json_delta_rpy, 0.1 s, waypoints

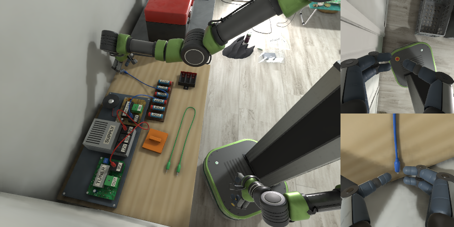R 585 -609 881, 18 -14 -97, 78 62 5, 22, tips 0 -20 130, 12 19 130, -12 19 131. L 281 98 742, 23 -11 -97, -43 -90 0, 21, tips 0 19 130, 12 -19 130, -12 -19 130. Base. Camera 550 135 1585, -13 -50 -86, -95 30 -3

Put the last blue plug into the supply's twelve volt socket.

{"right": {"position": {"x": 0.2, "y": -0.5, "z": -2.7}, "rotation": {"roll": 1.2, "pitch": -0.5, "yaw": -1.6}, "thumb": {"thumb_x": 0.0, "thumb_y": -0.3, "thumb_z": 0.1}, "index": {"index_x": 0.0, "index_y": 0.4, "index_z": 0.4}, "middle": {"middle_x": 0.0, "middle_y": 0.8, "middle_z": -0.7}}, "left": {"position": {"x": -0.4, "y": 0.8, "z": 0.1}, "rotation": {"roll": -0.5, "pitch": -0.7, "yaw": 0.3}, "thumb": {"thumb_x": 0.0, "thumb_y": 0.7, "thumb_z": -0.1}, "index": {"index_x": 0.0, "index_y": -0.4, "index_z": 0.3}, "middle": {"middle_x": 0.0, "middle_y": -0.4, "middle_z": 0.3}}, "base": {"forward": 0.1, "left": 0.0, "turn_left": 0.0}}
